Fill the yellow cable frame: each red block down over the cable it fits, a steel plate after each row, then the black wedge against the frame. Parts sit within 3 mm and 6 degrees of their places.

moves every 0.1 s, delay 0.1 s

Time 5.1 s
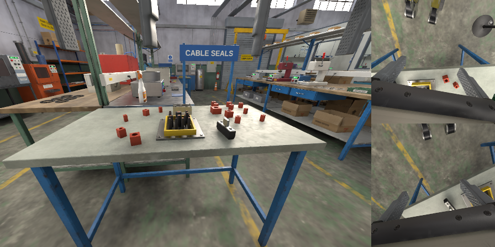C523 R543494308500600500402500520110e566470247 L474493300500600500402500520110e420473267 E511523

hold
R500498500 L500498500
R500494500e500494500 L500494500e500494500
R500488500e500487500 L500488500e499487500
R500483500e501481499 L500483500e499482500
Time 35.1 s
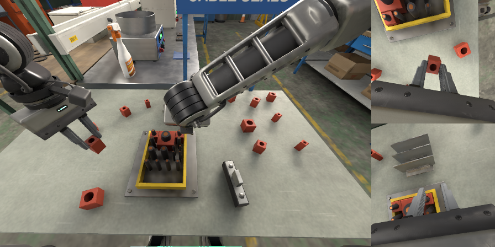C548 R504581326504584555600500493047e564498302 L443570300510599495459499409026e377515263 E500549

R551499531492511501500 L556505526500481499500
R551500531493510501500 L550508524501481499500
R551500530493510501500 L535511517501484499500
R551500530493511502500e527507489 L519513509501487499500
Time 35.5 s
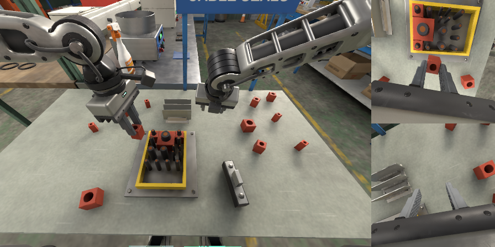C548 R526580340510590543597500478053e583500297 L466572311511599498486499401026e394506285 E500549

R550500530493511502500 L507509504501492499500
R550499531493511502500
R551500530493511503500 L500500500500500500500
R551500531494510503500
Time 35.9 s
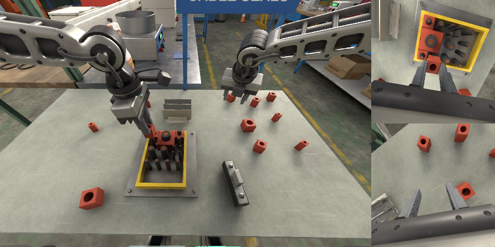C548 R549580354513594531592500462053e594504293 L472575313512599500499500400026e398507289 E500549

R551501531494510503500
R549503530494511503500
R546511527494511504500
R539519524494510504500
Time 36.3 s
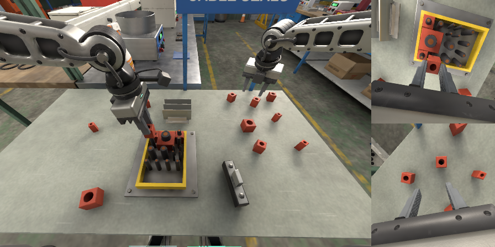C548 R574581368511598517584500445053e595513295 L472575313512599500499500400026e398507289 E500549

R524521515495509503500
R510517507497507502500
R502509502499504501500
hold
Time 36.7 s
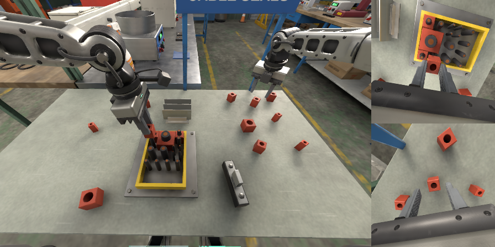C548 R583589374508599510577500436053e591520299 L472575313512599500499500400026e398507289 E500549

hold
R500500501500500500500
hold
hold
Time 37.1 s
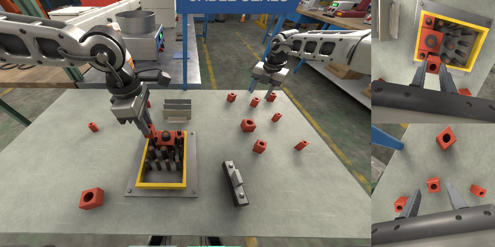C548 R583589374508599509576500435053e591520299 L472575313512599500499500400026e398507289 E500549

R499506499 L499505501e501499500
R499512498500501500500 L499510501
R500514498 L500512501
R500512498500501500500 L500513500
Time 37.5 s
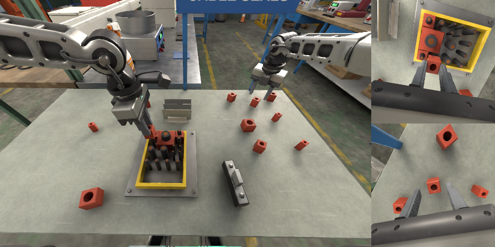C548 R583592373508599509576500435053e591521299 L471577313512599500499500400026e399507289 E500549

R500508499 L500514500
R500505500500500500466 L500515500
R500503501 L500515500
L500511500
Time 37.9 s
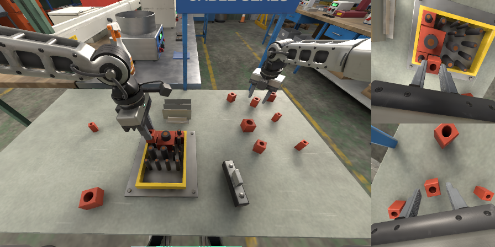C548 R583596373508599509575500434042e591523299 L471584313512599500499500400027e399509291 E500549

hold
L500502500
hold
hold
hold
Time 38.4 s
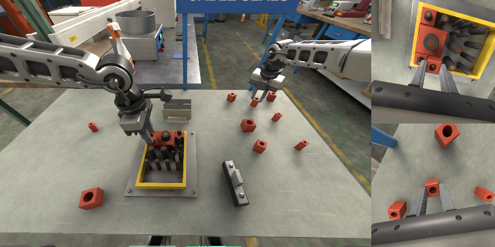C548 R583596373508599509575500434026e591523299 L471587313512599500499500400028e399511292 E500549

hold
R500487500 L500499500500500500510
R499473500 L500499500500500500505
R495457497500497500500e504475493 L500497500
R488450492500493500500e505469491 L500494501500500500491
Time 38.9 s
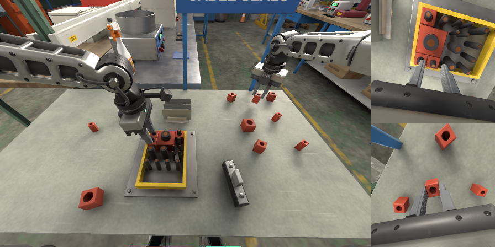C548 R582588373508599509576500435026e591521299 L471586313512599500499500400033e399511292 E500549

R476455483500491500500 L499488506500500501500
R464468474499491500500 L499484514500500503500
R456482470499491500500 L499484528500500503500
R452494468500490500500 L498485540500500503500e516493509
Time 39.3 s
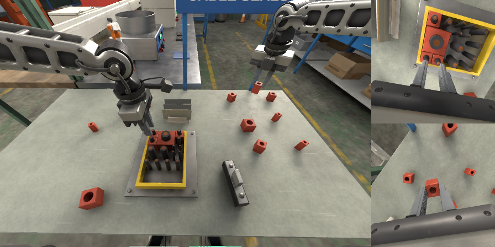C548 R570571365507599510584500445026e595508294 L471581318509600500499500400024e400509292 E500549

R450500467500490500500 L497488546500500504500
R450500466499490501500 L498490547500500504500
R450500466499490501500 L498492545500500504500
R450501466500491500500 L498493541501500503500
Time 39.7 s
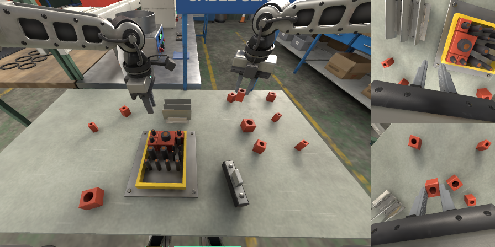C548 R545570348505599511592500460026e594502292 L470575340503600499499499400024e411508298 E500549

R450501467500491500500 L498496530501500503500
R450500466499490501500e478489507 L499497519
R451500466499490501500 L500498509
R451500467500490500500 L500500502501500501500
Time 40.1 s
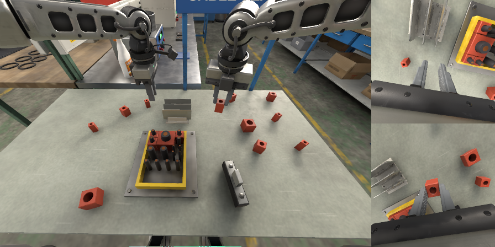C548 R526570335504599512596500472026e587499294 L470574349501600500499500400024e416509301 E500549

R451500466500490500500
R451501467500490500500 L499500500500500500500
R453504469499491501500
R458508471499491501500 L500500500
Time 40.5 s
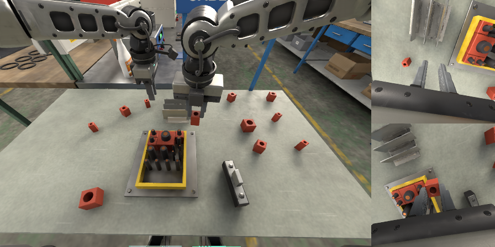C548 R505571320502599512599499487026e573495298 L469574350500600500499500400024e417509301 E500549

R472511480500492500500
R485511490500493500500
R495507497
R499503500
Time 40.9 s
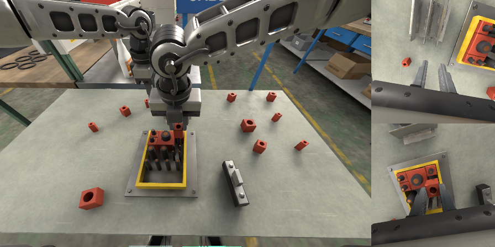C548 R494575313501599512600500499026e562497301 L470574350500600500499500400024e417509301 E500549

hold
hold
R501504500
R501509500
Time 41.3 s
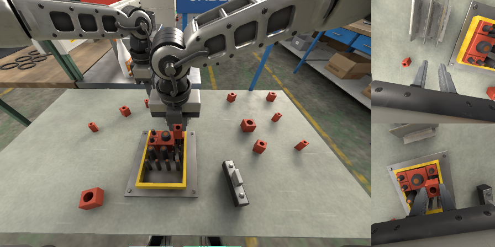C548 R494575313500599512600500498026e562497301 L470574350500600500499500400024e417509301 E500549

R500512500
R500513500
R500514500
R500516500
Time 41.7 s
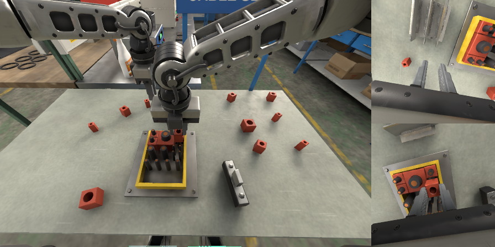C548 R494581313500599512600500498026e561499303 L470574350500600500499500400024e417509301 E500549

R500518500
R500518500
R500516500e496504502
R500514500
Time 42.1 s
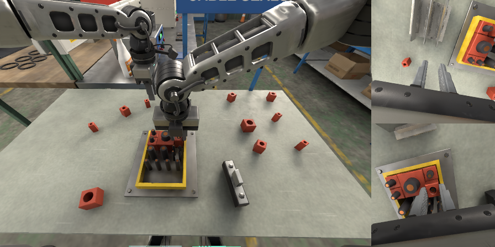C548 R494588313500599512600500498026e559503304 L470574350500600500499500400024e417509301 E500549

R500508500
hold
hold
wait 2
R500500500500500500510
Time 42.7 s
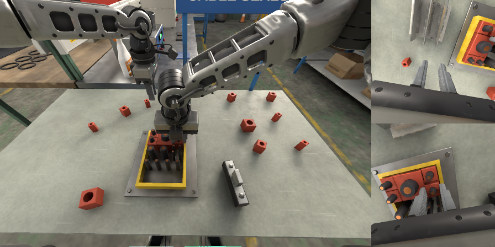C548 R494591313501599512600500498028e558504305 L470574350500600500499500400024e417509301 E500549

R500500500500500500505
hold
hold
R500498500
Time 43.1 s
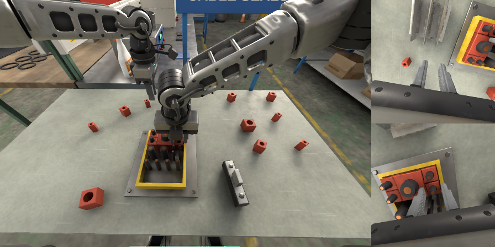C548 R494591313501599512600500498033e558504305 L470574350500600500499500400024e417509301 E500549

R500496500
R501488500
R503478501
R516475505500499500500 L510504500
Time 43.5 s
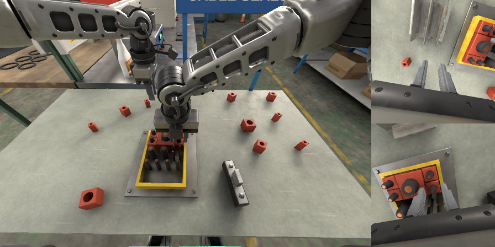C548 R494589313501599512600500498033e559503304 L470574350500600500499500400024e417509301 E500549

R537480513499496500500 L528511498
R554488519498494500510 L538515498
R560495520498493500500 L536516498e528504509
R558499520499493500500 L523512498
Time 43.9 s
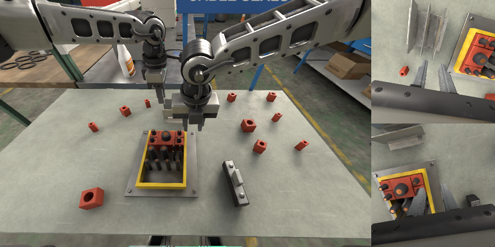C548 R508580318500599511600500504043e575500300 L479578349500600500499500400024e424511304 E500549

R558500520499493500500 L510505499
R559500520498493499500e542509477
R559500520498493499500e535508477
R558500521498492499500 L499500500
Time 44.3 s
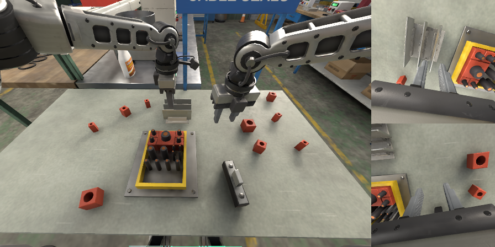C548 R535580327498600508599500514043e597504291 L486581349500600500499500400024e429511306 E500549

R559500521498492499500
R559500520498493499500
R558500520499493499500
R558501520499492499500e512507488 L500500500
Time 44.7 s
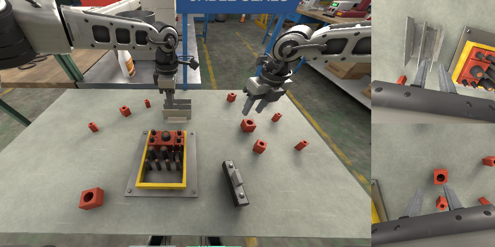C548 R561580336498600505597501525043e609509281 L486581349500600500499500400024e429511306 E500549

R559502521498492499500
R556507520498493499500
R550516517499493499500
R537520513499493498500
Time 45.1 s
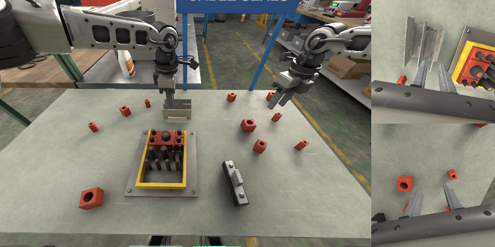C548 R589582345498600501593501537043e614515278 L486581349500600500499500400024e429511306 E500549

R519520507499494498500
R505515503500496499500
hold
R499501500500499500500
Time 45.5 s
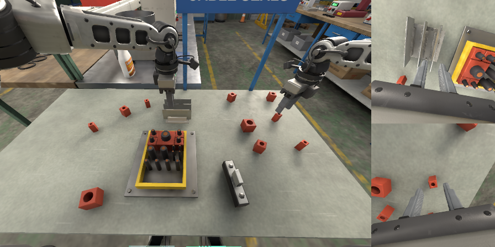C548 R597590348500600500590500543043e613518279 L486581349500600500499500400024e429511306 E500549

hold
hold
R500506500 L500508500
R500511500500501500500 L500516500
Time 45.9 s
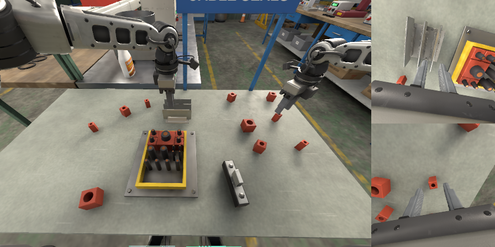C548 R597590348500600500590500544043e613518280 L486581349500600500499500400024e429511306 E500549

R500513500 L500518500
R500512500 L500515500
R500508500 L500512500
R500505500500500500466 L500510500
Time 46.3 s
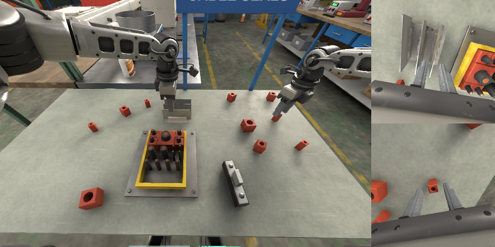C548 R597595348500600500590500543043e613520280 L486588349500600500499500400024e430515306 E500549

L500507500
L500504500
L500502500
hold
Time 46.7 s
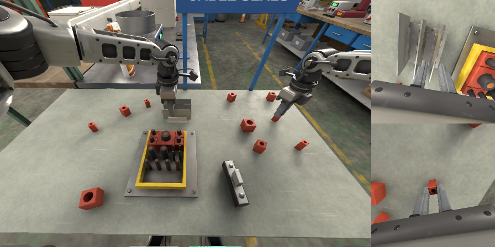C548 R597596348500600500590500543017e613520281 L486591349500600500499500400024e430517307 E500549

L500500500500500500476
hold
hold
hold
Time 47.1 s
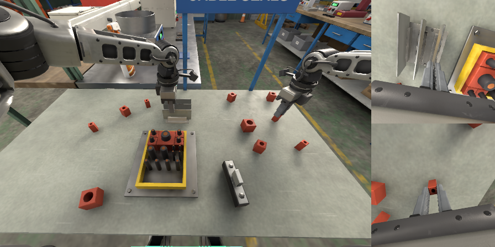C548 R597596348500600500590500543017e613520281 L486591349500600500499500400003e430517307 E500549

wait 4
R500500499
hold
hold
hold
L500487500
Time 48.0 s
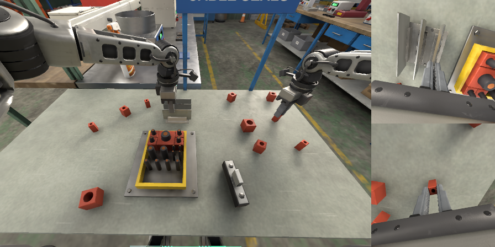C548 R597596347500600500590500543017e613520280 L486591349500600500499500400004e430517307 E500549

L500473499
L500457495
L498449488
L494456472500500501500
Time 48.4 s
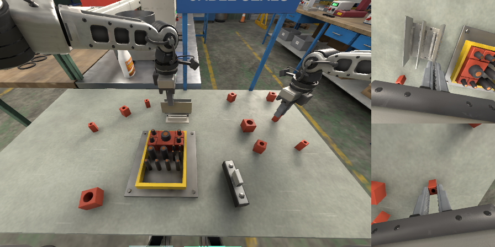C548 R597596347500600500590500543017e613520280 L485578347500600500499500400004e429511305 E500549

L491471456e476474484
L489485447500500501500e473479483
L488495444499500501500e474486484
L488503445499500501500e478492486
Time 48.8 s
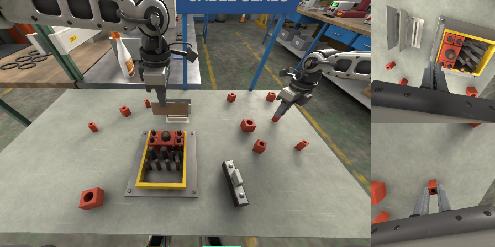C548 R597596348500600500590500543017e613520280 L481567328498600501498501400004e419501299 E500549

L490508450e483494488
L493511465499500501500e491498494
L496512482
L499508493
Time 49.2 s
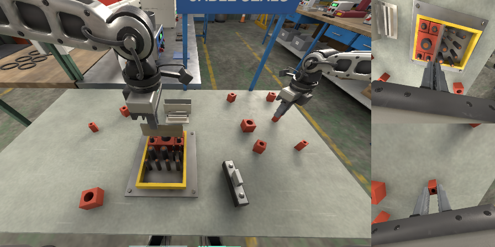C548 R597596348500600500590500543017e613520281 L477570310497600500498500400004e411498294 E500549

hold
hold
L500500500
L500501500
L500506500
